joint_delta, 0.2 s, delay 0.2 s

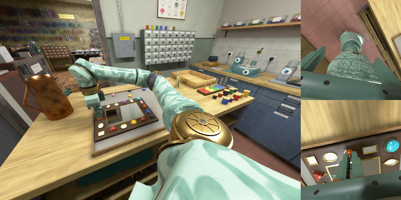R joints 97 61 -78 101 -133 128 -53, 463 -336 1113, 0 0 -100, 75 -66 0, 7. L joints 148 23 -92 87 -95 141 -162, 337 90 1392, 0 0 -100, 0 -100 0, 110. Torso joints 368. Base. Head -68 32. Camera 90 -83 1427, 33 -79 -52, -92 -38 0

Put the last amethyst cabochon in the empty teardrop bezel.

R564454429324511484194526 L500500500499500500500500 B500500500 E501500
